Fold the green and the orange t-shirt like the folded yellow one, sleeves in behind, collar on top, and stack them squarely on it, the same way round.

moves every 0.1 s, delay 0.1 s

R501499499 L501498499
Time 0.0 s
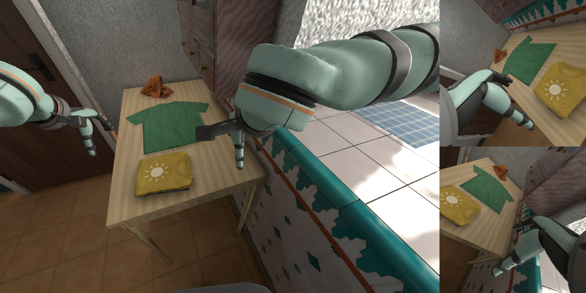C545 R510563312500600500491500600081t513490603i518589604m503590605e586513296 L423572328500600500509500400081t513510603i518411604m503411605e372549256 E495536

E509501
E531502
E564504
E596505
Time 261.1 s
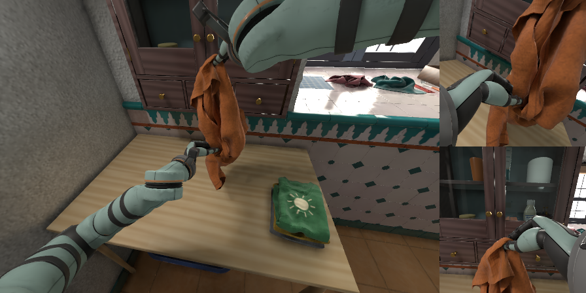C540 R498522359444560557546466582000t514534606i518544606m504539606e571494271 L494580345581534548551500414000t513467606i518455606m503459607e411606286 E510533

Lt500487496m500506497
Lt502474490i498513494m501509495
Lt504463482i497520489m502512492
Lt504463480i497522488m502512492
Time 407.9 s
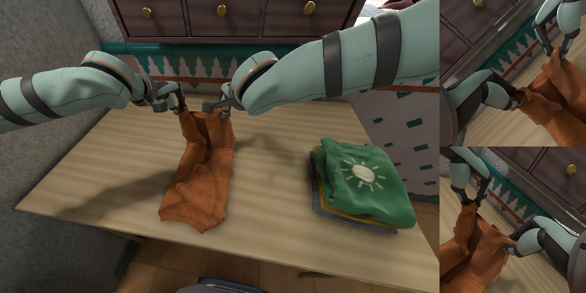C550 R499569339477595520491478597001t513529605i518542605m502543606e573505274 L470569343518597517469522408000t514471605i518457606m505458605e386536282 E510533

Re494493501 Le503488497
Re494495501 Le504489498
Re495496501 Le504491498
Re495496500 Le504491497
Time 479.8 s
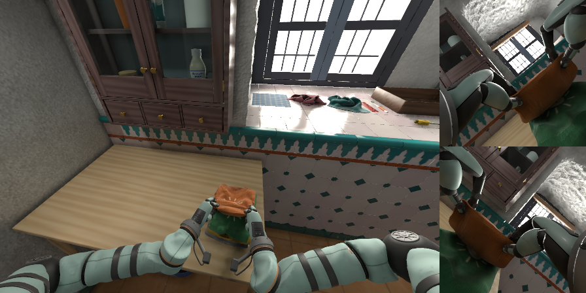C536 R523631328492567574504426567003t513528605i518543606m503544608e594591281 L495631335540566563473574439002t514471605i518456606m503457606e399609276 E510533

hold
hold
hold
R500501496501500500500 L499501497
R499504494502500499500 L499504495501500499500
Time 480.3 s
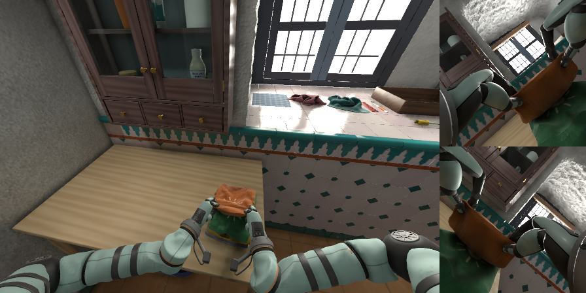C536 R523631328492566574504426567003t513528605i518543606m503544608e594591280 L495631335540566563473574439002t514471605i518456606m503457606e399609276 E510533

R499506494 L499505493502501499500
R499506494502501500500 L499506493502501499500
R499507493 L498507494502500499500
R498508493502500500500e499514491 L498508494502500499500
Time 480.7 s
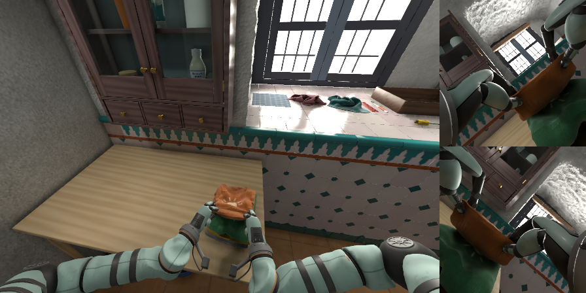C536 R522634326493565576504424565003t513528605i518543606m503544608e593595279 L494634333542564564474576441002t514471605i518456606m503457607e399611273 E510533

R498508493503500500500e499515490 L499508494502500499500
R499509493503500500500e498513491 L499509494502500499500
R499509494502500500500 L499509494502501500500
R499509495502500500500 L499509494502501500500
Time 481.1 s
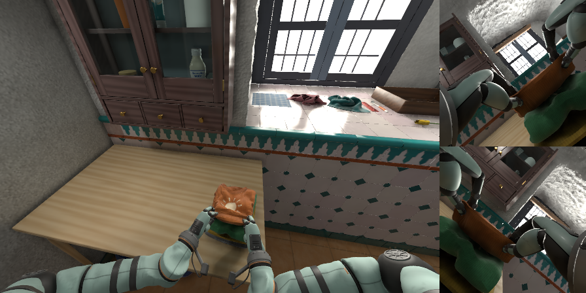C536 R521638324494562578504422562003t513528605i518543606m503544608e592600275 L494638331543562566475578443002t514471605i518456606m503457607e399613270 E510533

R499509495 L499509495
R499508495502501500500 L499508496501500499500
R500507496 L500507497502500499500
R500506497 L500506497
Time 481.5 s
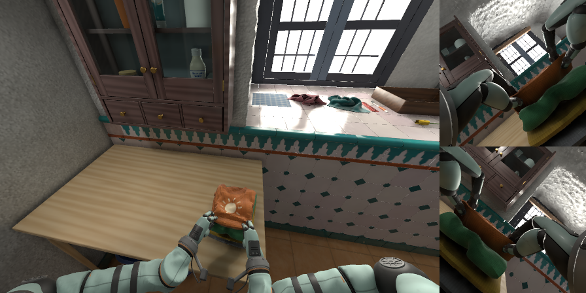C536 R521643322494560580505420560003t513528605i518543606m503544608e590604273 L493643329544560567475579444002t514471605i518456606m503457607e399614268 E510533

R500503498
hold
hold
L500499499
hold
R500498499501500500500
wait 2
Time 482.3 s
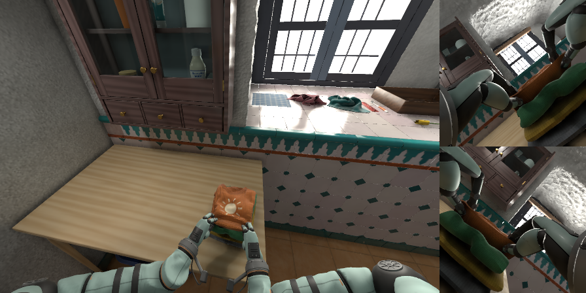C536 R521644322494560580505420560003t513529605i518543606m503544608e590605272 L493644329544560567475580445002t514471605i518456606m503457607e400615267 E510533

R501499499
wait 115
R500498499499500500500 L500498499499500500500t503466483i497525487
R500497499498500500500t502525489i498486493m501491493 L501497499498500501500t502476489i498516492m500506495
R500496500497500500500t500505497i499503499m500506498 L501496499498500501500t500495497i500497499m500492499
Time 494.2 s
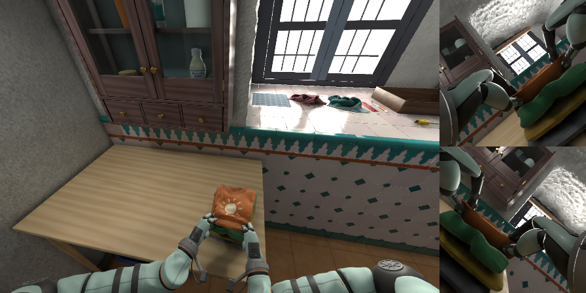C536 R521644322494560580505420560003t513529605i518543606m503544608e590605272 L493644329544560567475579445002t514471605i518456606m503457607e400615267 E510533

R500496500497500500500t499491499i499515500m500513498 L501496499498500501500t499509499i500486499m500487499
R500496499498500500500t499488500i499517499m500514498 L501496499498501501500t499512500i499484499m501484499
R500496499498500500500t499486500i499516498m500513497 L501496499498501501500t499514501i499485499m501486499e499496506
R500496500498500500500t500493500i500507499m500506499 L501496499498500501500t500508500i499493499m500493499e499497506
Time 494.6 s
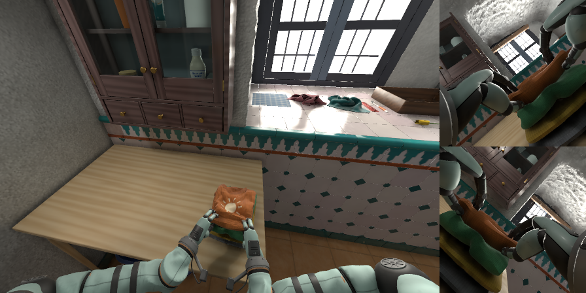C536 R521643322494564577505423564023t513521604i518557606m503557606e591604272 L494643329543564564473577442024t513479604i518442605m503442605e399614268 E510533

R500496500498500501500t500498500i500501500 L501496499497500501500t500502500i500499500m500499500
R500497499497500501500m500499501 L501496499497500501500t500499500
R500497499497500500500 L501496500498500501500
R499496499498500500500t500501500 L501496499498500501500
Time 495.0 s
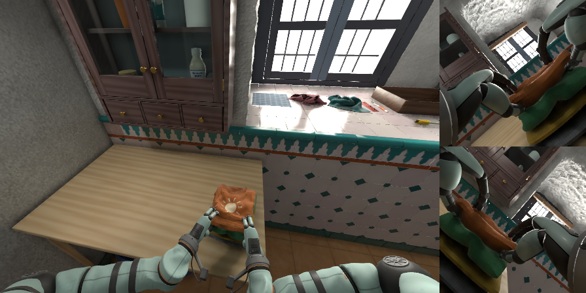C537 R521642322494567574505426567032t512517604i518561605m503561605e592603273 L494642329542566562472574439032t513483604i518439605m504439605e399613270 E510533

R500496499498500500500 L501496499498500502500
R500498499498500500500
hold
hold
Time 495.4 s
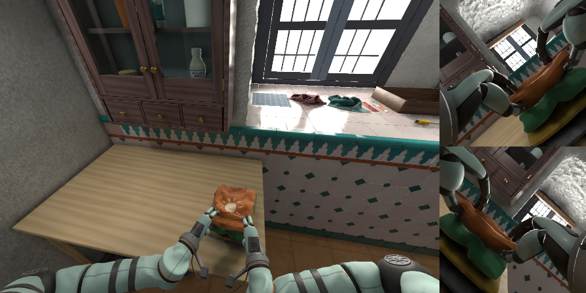C536 R520641322494569572505428569030t512518604i518561605m503561605e592602273 L494641329541569560471572437031t513482604i518439605m504439605e399612271 E510533

hold
R500498497499500500500 L500499496498500500500
R499498495497500500500 L500499494497500501500
R499499493496500501500 L499498493496500502500
R498499492495500501500 L498499492496500502500
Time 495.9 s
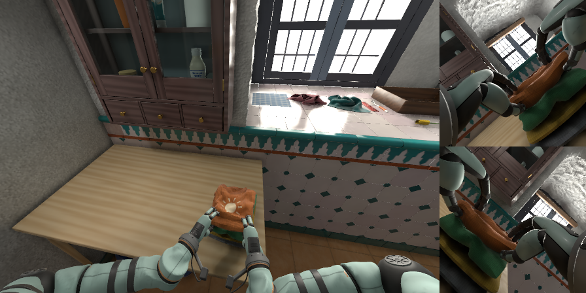C537 R520641321494571570505430571030t512518604i518561605m503561605e592602273 L494641328540570558471570435031t513482604i518439605m504439605e398612270 E510533

R498498492495500500500 L499499492496500502500
R498498492495500500500 L499499492495500502500
R498499491494500501500 L498498491494500503500
R498499491494500501500 L498498491495500503500
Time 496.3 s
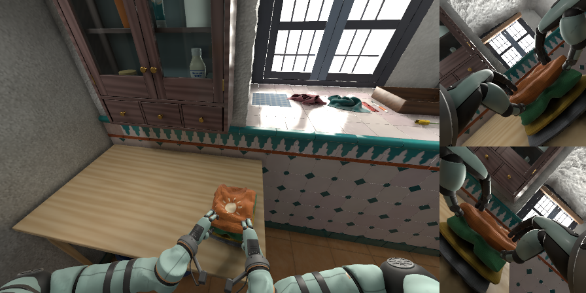C536 R519641318494576565506436576030t512518604i518561605m503561605e593603272 L493641324538576553469565431031t513482604i518439605m504439605e397611270 E510533

R498499491494500501500 L499498491495500502500
R497499490494500500500 L498499491494500503500
R498498491494500500500 L498499491494500503500
R498498492495500501500 L499499491495500502500
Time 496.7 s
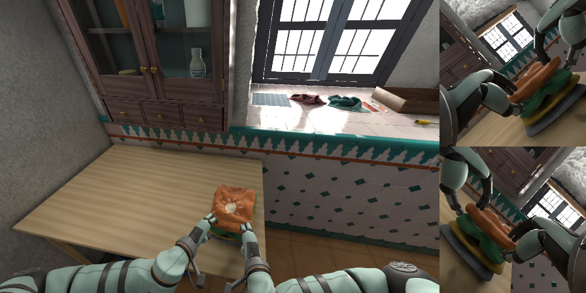C536 R518642314493582557506443582030t512518604i518561605m503561605e593604271 L492642320535581546466557425031t513482604i518439605m504439605e396610270 E510533

R498499492495500501500 L499499491496500502500
R498499492495500500500e499500500 L499499492496500503500
R499499493496500500500e499499501 L499499493496500502500
R499499494496500500500 L499498494496500501500
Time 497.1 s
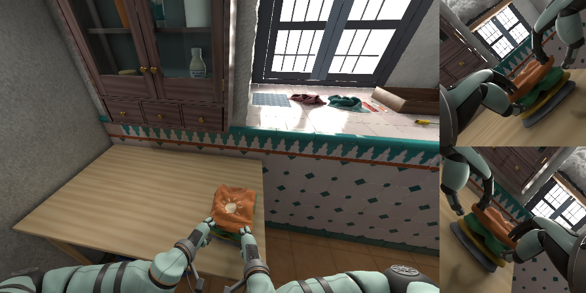C536 R517642310492586550507450586030t512518604i518561605m503561605e593605270 L491642317532586541464550421031t513482604i518439605m504439605e395610270 E510533

R499499496 L499498496498500501500
hold
hold
hold
R501494497499500501500 L500494497499500500500e500497504
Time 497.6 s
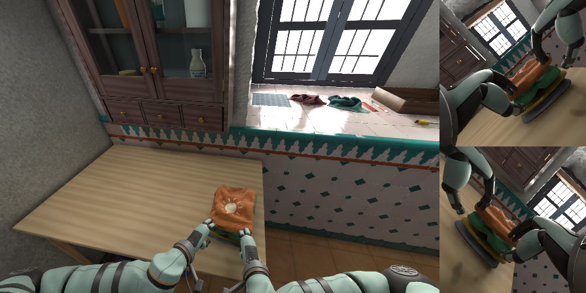C536 R517642309492588547507453588030t512518604i518561605m503561605e593606270 L491642315530587538463547420031t513482604i518439605m504439605e395609270 E510533

R501489495498500501500 L499489495498500501500e499496505
R501486495498499500500 L499487495498499501500e499497503
R501485495497499500500 L498486495497499501500
R501484496497499500500 L497484496497499502500
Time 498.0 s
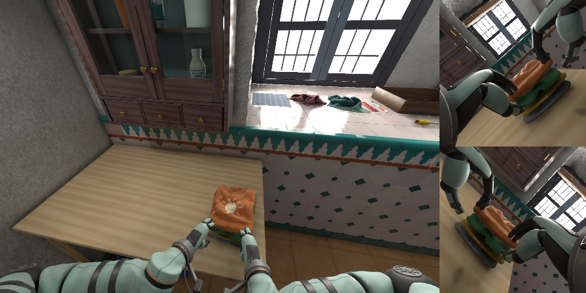C536 R517639307491589545507455589030t512518604i518561605m503561605e594605269 L490639314530589536464545419031t513482604i518439605m504439605e395608272 E510533

R502483497497499500500 L497483498497499502500
R503483498496499500500 L497482499496499502500
R505483499494500500500e505494503 L497482500495499502500
R506482500494500501500e505492504 L496483502494500502500
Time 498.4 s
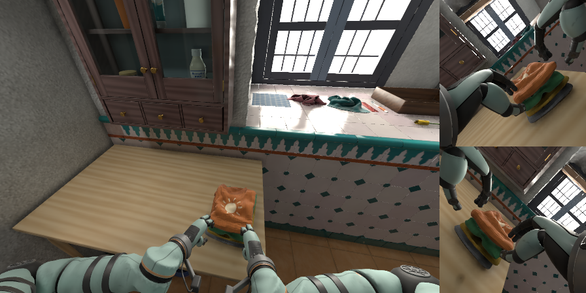C536 R517633306491591541505460591030t512518604i518561605m503561605e596604269 L489633313527591532464540416031t513482604i518439605m504439605e394607274 E510533

R506482501494500501500 L497482502494500502500e504501503
R507484501494500500500 L499481503495500502500e526542463
R507485501495499500500 L497483504496500502500e555570430
R508485501495499500500 L492486505496498503500e583566423
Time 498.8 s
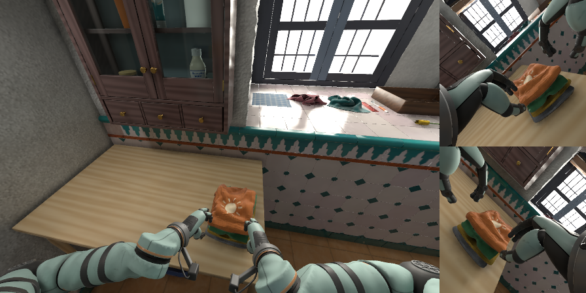C537 R520625306490595531505470595030t512518604i518561605m503561605e598601270 L488625314524594523462531413031t513482604i518439605m504439605e398612269 E510533

R509485502495500500500 L491488505496498503500e601545438
R509487503496500500500 L493490506496499503500e573520472
R508490505496500500500 L495491506496499503500e532505504
R504493504 L496493505
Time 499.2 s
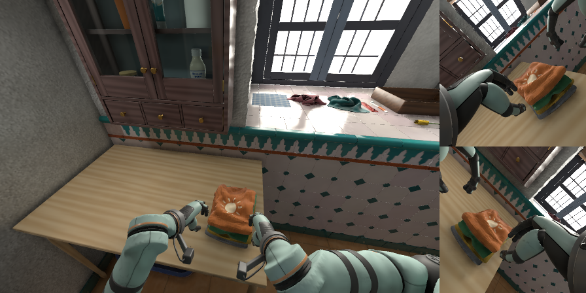C536 R524620308489597524505477597030t512518604i518561605m503561605e601596273 L484620317521596516462523410031t513482604i518439605m504439605e432632247 E510533

R500497501499500500500
hold
hold
hold
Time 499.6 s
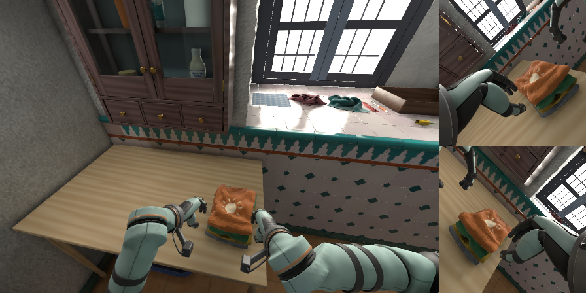C536 R525618308489597521504479598030t512518604i518561605m503561605e602594272 L483618318519597515462521410031t513482604i518439605m504439605e434632249 E510533

hold
hold
hold
R499499499
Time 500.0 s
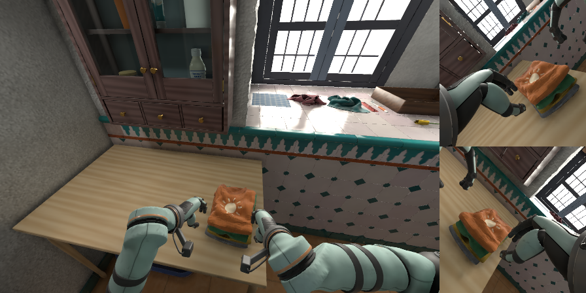C536 R525618309489597521504479598030t512518604i518561605m503561605e602594273 L483618318519597515463521410031t513482604i518439605m504439605e434632249 E510533

hold
hold
R499499504498500501500 L503499504497500500500e499498513
R498500509495500502500 L507500510495500500500e496496525
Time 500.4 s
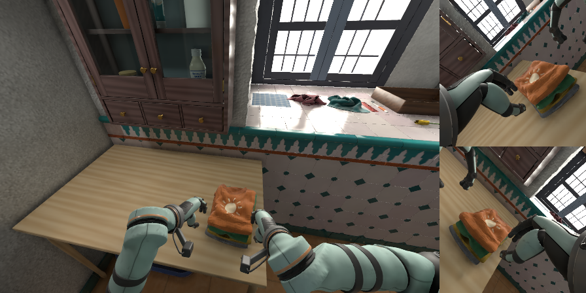C536 R525618309489597521505480598030t512518604i518561605m503561605e602595273 L484618318519597514463521410031t513482604i518439605m504439605e434632249 E510533

R498501512494500502500 L509501514494500500500e495494530
R498502513494500503500 L509502515493500500500e496493530
R498502513493500503500 L509502515493500500500e496491530
R498503513493500503500 L510503515492499500500e497490530
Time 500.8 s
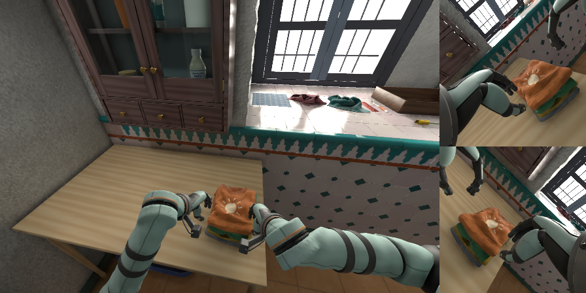C536 R524619313486598513505488599030t512518604i518561605m503561605e602592274 L487619323519598506463512408031t513482604i518439605m504439605e433630261 E510533

R498504513492500504500 L510504516492499501500e504491526
R498506514492499504500 L510505517491500500500
R499507515492499504500 L510506516491500500500
R499507516492500504500 L510507516491500500500e504490521
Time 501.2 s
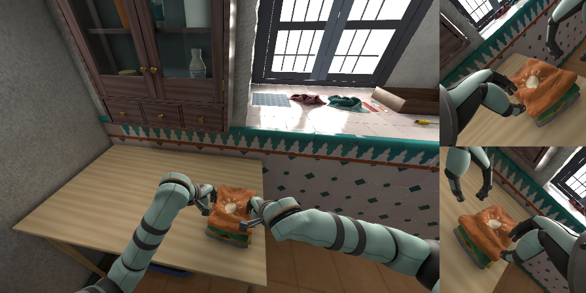C536 R523623320480598499505502600030t512518604i518561605m503561605e602590276 L492622331518598491463498407031t513482604i518439605m504439605e434626272 E510533

R499508516492501503500 L510508516491499500500e498487524
R499510517491501503500 L509509516491499501500e502488521
R499511517491501504500 L508510516491500501500
R500512516492501504500 L508511515492500500500
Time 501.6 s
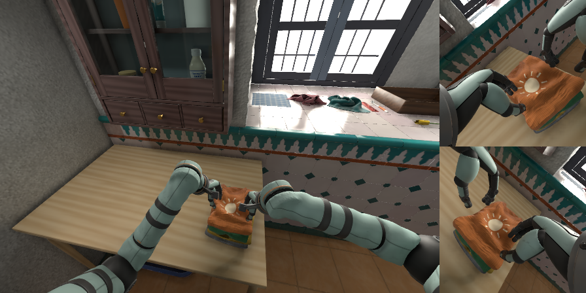C536 R522627327475596486505516599030t512518604i518561605m503561605e600589278 L496627338517596477464484408031t513482604i518439605m504439605e436621281 E510533

R501514514493501503500 L508513513492499500500
R500514511493502502500 L506513510493499501500
R500514506494501502500 L504513506494499501500
R499514502496501502500 L501513502495500500500
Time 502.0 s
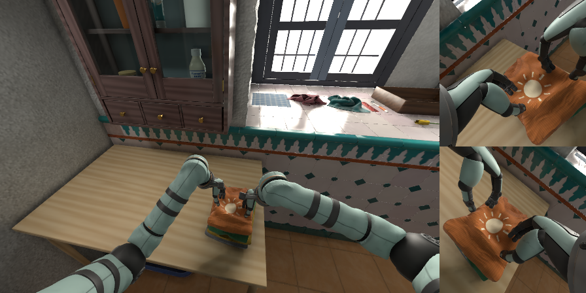C537 R522634333471592475506528596030t512518604i518561605m503561605e596590279 L499633344516592465465473410031t513482604i518439605m504439605e440618286 E510533

R498514498498501501500 L500513498e496501500
R499513495 L499513495e493502497
R499508496 L499508495
L499501497500499500500
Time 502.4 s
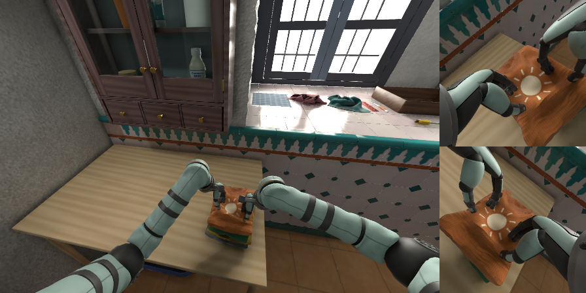C537 R522640332469591473506531595030t512518604i518561605m503561605e595593278 L499639343516591462465470412031t513482604i518439605m504439605e439618286 E510533

L500499499
L500498500500500500500
hold
hold
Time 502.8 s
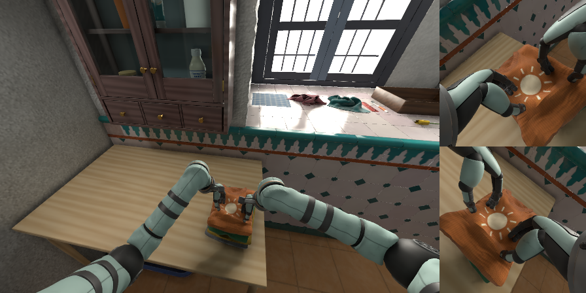C536 R522641333469591473506531595030t512518604i518561605m503561605e595594278 L499640343516591462465469411031t513482604i518439605m504439605e439618286 E510533

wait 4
L500499499
R500498498 L500499497
R499499496 L499499494
R498500493 L498499492
R498499491 L497499491
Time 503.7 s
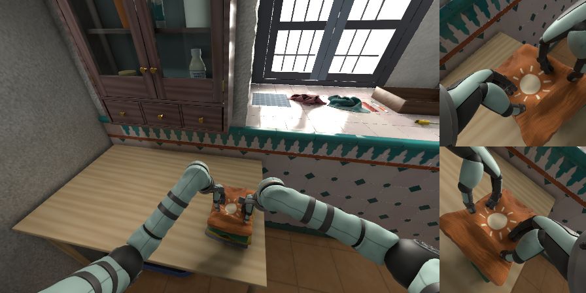C537 R522641332469591473507531595030t512518604i518561605m503561605e595594278 L499640342516591462465469411031t513482604i518439605m504439605e438619285 E510533

R498499491 L497500489
R498500491 L497500488
R498499491 L497499488
R498499490 L497499488
